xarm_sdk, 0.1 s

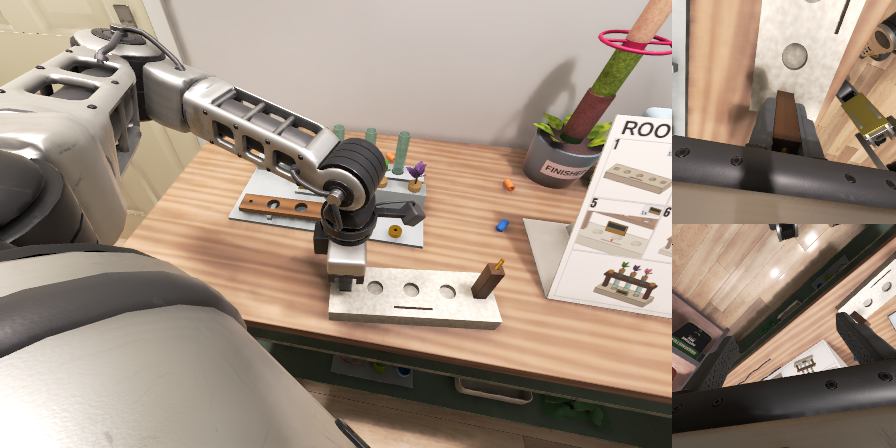R 295 -170 321, 0 0 -100, 0 100 0, 110. L 302 200 66, 1 1 -100, -81 -59 -1, 19. Base. Head 40 49. Camera 99 50 482, 50 42 -75, 64 -77 0
right.set_servo_cartesian([295.1, -170.4, 321.1, 180.0, 0.0, 180.0])
right.set_gripper_position(850)
left.set_servo_cartesian([302.4, 199.9, 65.6, -179.4, 0.3, -53.8])
left.set_gripper_position(147)
base.move(0.0, 0.0, 0.0)
head.move(39.9, 49.0)

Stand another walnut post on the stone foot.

right.set_servo_cartesian([296.0, -170.1, 321.2, 180.0, 0.0, 180.0])
left.set_servo_cartesian([302.4, 199.9, 46.6, -179.7, 0.2, -53.7])
left.set_gripper_position(77)
